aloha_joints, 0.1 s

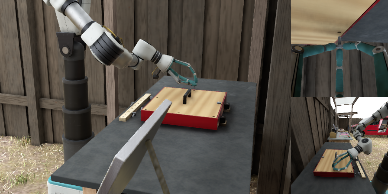R joints 52 15 -107 102 -14 -72 38, 554 164 101, 80 28 -53, -2 90 44, 10, tips 0 -16 199, 13 7 199, -3 2 198. Torso joints 486. Base. Camera 883 -1418 521, -33 90 -30, 94 34 0
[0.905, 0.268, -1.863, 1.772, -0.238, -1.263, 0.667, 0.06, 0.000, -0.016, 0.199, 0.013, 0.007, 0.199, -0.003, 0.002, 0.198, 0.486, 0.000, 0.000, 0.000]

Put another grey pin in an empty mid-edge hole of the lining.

[0.900, 0.262, -1.877, 1.751, -0.258, -1.259, 0.663, 0.00, 0.000, -0.013, 0.198, 0.011, 0.004, 0.198, -0.003, 0.002, 0.198, 0.486, 0.000, 0.000, 0.000]
